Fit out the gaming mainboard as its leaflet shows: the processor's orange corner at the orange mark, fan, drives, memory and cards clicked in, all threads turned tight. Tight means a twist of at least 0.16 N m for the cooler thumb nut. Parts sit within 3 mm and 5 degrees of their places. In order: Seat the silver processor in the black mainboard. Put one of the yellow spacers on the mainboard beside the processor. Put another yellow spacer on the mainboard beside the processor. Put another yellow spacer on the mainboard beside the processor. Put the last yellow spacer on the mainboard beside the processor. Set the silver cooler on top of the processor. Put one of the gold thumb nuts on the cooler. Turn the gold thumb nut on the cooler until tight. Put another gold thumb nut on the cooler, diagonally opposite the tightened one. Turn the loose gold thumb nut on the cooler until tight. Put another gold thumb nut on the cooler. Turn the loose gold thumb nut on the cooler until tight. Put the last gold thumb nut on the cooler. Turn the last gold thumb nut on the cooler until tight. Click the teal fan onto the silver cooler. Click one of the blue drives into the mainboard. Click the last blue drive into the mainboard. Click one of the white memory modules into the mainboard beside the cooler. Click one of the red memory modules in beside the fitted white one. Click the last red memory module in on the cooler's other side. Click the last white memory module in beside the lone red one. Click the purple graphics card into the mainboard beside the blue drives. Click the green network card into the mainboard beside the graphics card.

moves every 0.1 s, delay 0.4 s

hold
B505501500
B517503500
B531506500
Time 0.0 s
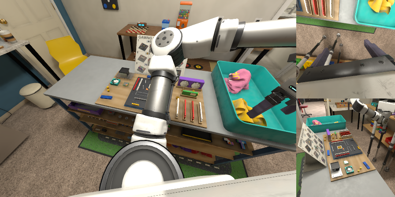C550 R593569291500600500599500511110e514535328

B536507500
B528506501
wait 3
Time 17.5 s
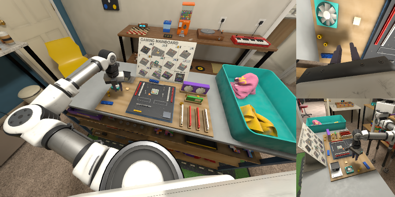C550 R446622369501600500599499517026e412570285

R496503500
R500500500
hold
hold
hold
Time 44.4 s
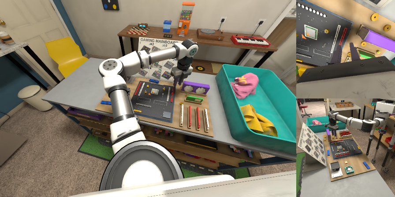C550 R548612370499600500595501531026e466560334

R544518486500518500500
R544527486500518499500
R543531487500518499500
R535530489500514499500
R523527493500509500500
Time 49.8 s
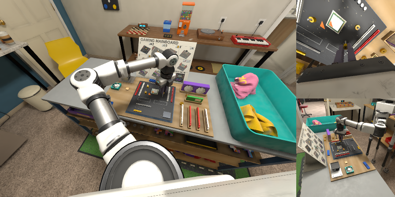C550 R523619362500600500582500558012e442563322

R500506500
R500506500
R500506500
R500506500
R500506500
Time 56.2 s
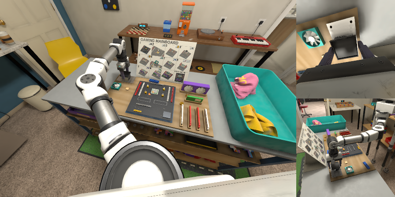C550 R454625413500600500525500597067e443569323

R503479498
R512468492
R525464482500500500500
R536469474
R542475471
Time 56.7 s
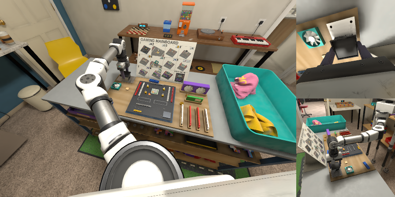C550 R454625412500600500525500597067e443569323

R545481469
R546485468
R546488468
R546492468
R547495468
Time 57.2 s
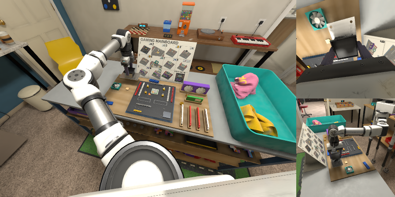C550 R467610404500600500525500597067e439560318

R548498467
R547500468
R546502468
R538507474e506505507
R526513482e505508507
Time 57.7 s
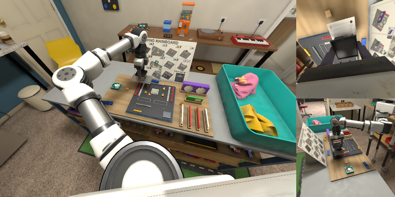C550 R490605388500600500525500597067e437556315

R514513491
hold
R501500499
hold
hold
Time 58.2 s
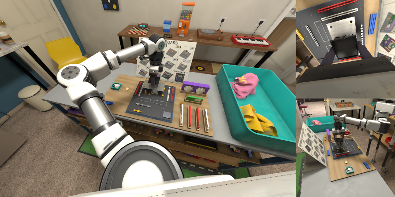C550 R509608374500600500525500597067e439557317

hold
R500501500
R499503500501500500500
R499504500
R500504500
R500505500
R500505499
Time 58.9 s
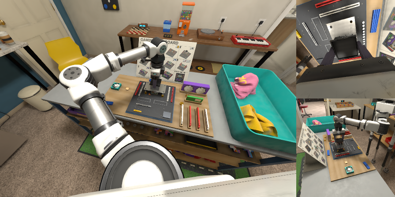C550 R511611373500600500525500597067e439557318

R500505499
R500504500
R500505500
R500505500
R500505500
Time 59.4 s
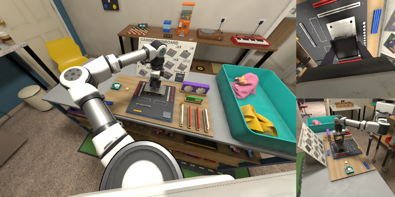C550 R511614373500600501525499597067e439559318

R500504500
R500504500
R500503500
hold
R500498500
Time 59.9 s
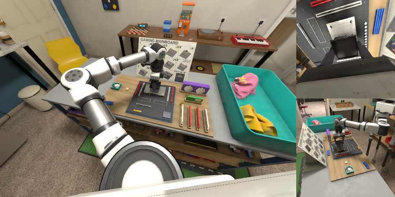C550 R511617373500600501525499597067e438560318

hold
hold
hold
hold
R500499500
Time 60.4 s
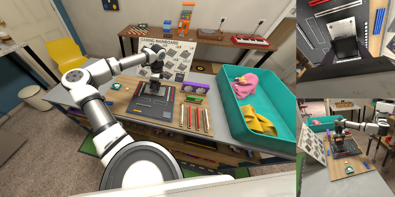C550 R511618373500600501525499597067e438561318

R500500500500500500510
R500500499500500500508
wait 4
R500493500
R500480500
R505466502500497500500
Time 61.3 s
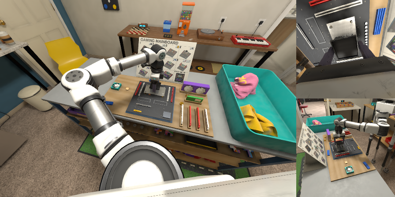C550 R511618373500600501525499597075e438561318

R513457505500493500500
R524461508500488500461
R534474511500483500500
R540488514500480500500
R542496515500479500500
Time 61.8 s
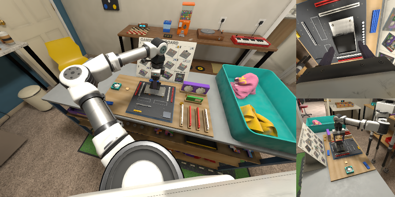C550 R512609373500600501522499597075e439557318

R542499515500479500500
R542499515500478500500
R542498515500478500500
R542498515500479499500
R542499515501479499500
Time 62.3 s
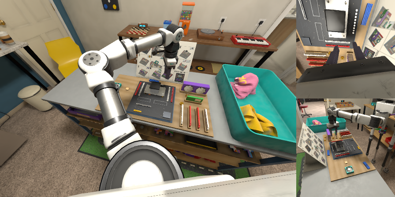C550 R530599379500600500491500600037e455550326

R541500515501479500500
R542501515501479500500
R542503515500479500500
R537515513500481499500
R527532510500486500500
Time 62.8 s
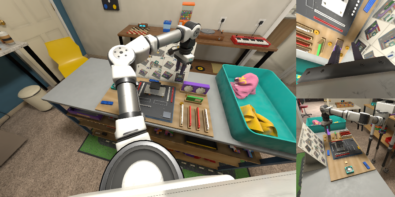C550 R551599387500600500455500589036e476548333

R515547507501492500500
R507554503501496500500
R502551501
R500541500
R499526500
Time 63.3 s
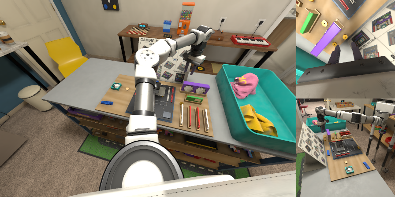C550 R568605392500600499431500572036e497553337

R500512500
hold
hold
hold
R500507499
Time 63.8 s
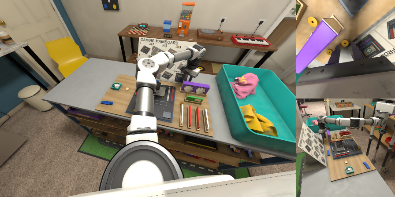C550 R570627393499600500428500570036e497563339

R500513498
R500517498499500500500
R500514499
R500508500
hold
hold
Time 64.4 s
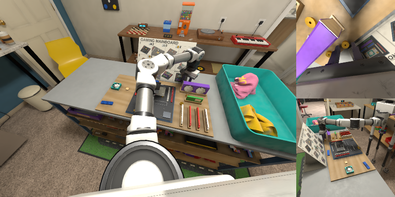C550 R570631392500600500429499570036e497564339

R500500500500500500464
hold
hold
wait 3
R500498500
R499486499
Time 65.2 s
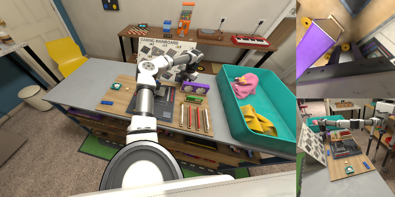C550 R570634392500600500428500570036e497566339

R496471498
R491456497500501500500
R485449495
R476451491500501500500
R468460487500502500500
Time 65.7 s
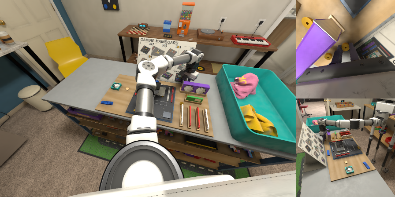C550 R570632392500600499429500570022e497565339

R457478484
R450493481499502500500
R445502479499502500500
R445504478499503500500
R448512480499503500500
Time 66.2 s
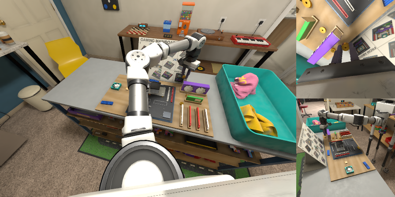C550 R560610389500600500430500571022e486553337

R456521483
R472528489
R489528495
R499519499
R501509500
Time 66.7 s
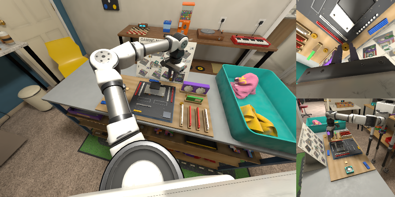C550 R534609379501600500433500574022e459550328

hold
R500500500500501500500
hold
hold
hold
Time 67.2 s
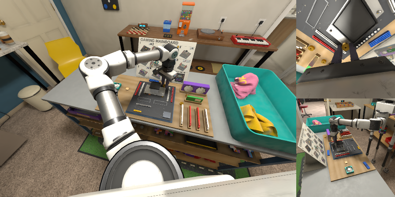C550 R527620376500600499433501575022e452554326

hold
R500501500500499501500
R500503500
R500505500
R500506500
R500506500
R500506500
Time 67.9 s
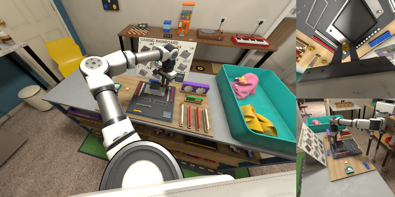C550 R527620376500600499433500575022e453554326

R500506500
R500505500
R500502500501500500500
hold
hold
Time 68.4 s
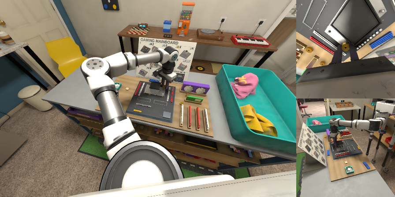C550 R527623377499600499433500575022e453556327

R500500500500500500500
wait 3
R500501500500521500505
R500502500500543500500
R500502500500555500500
R499502500500555500500
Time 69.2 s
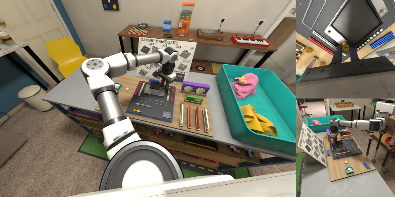C550 R527623376500600500433500575022e453556327

R500502500500555500500
R500502500500556500500
R500502500500556500500
R499502500500552500510
R500502501500534500506
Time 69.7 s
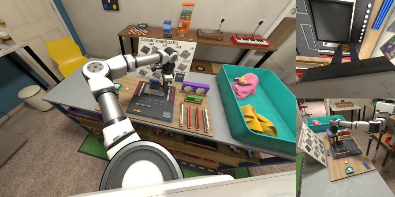C550 R527624376500600500502500600022e452559327

R500500501500511500500
R500499500500481500500
R500500500500459500500
R500500500500447500500
R500500500500445500500
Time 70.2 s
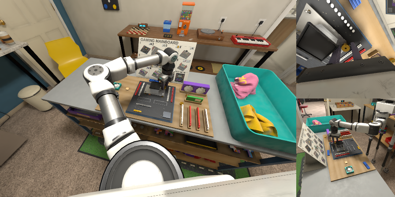C550 R527624376500600500571500571032e451562327

R500500500500445500500
R500500500500445500500
R500500500500445500500
R500500500500448500500
R500502500500466500500
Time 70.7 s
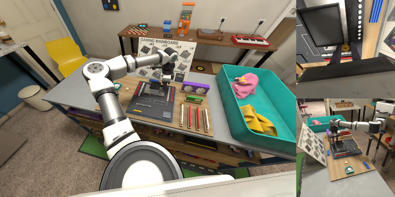C550 R527624377499600500505500600029e452560327

R500502500500486500490
hold
R500501500500504500500
R500500500500522500500
R500500500500541500500
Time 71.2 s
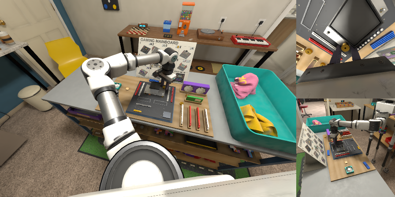C550 R527624377499600500434500575029e453556327

R500500500500552500500
R500500500500555500493
R500500500500555500504
R500500500500555500500
R500500500500555500500
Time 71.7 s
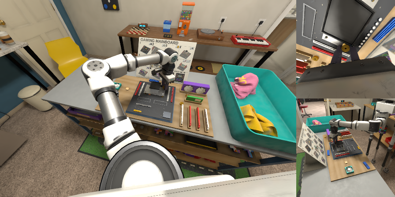C550 R527625376499600500456500590024e452557327

R500500500500552500510
R500500500500534500505
R500500500500511500500
R500500500500481500500
R500500500500459500500
